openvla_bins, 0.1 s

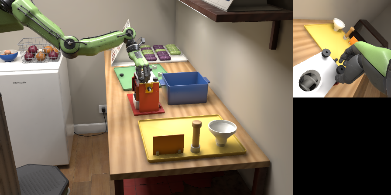R -21 -92 1616, 0 91 41, 53 35 -77, 35, tips 15 21 125, 24 71 125, 6 72 125, -10 41 64. Base. Camera 763, -1 -91 -40

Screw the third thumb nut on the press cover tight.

128 128 128 128 128 128 93 128 128 128 128 128 128 128 128 128 128 128 128 128 128 128
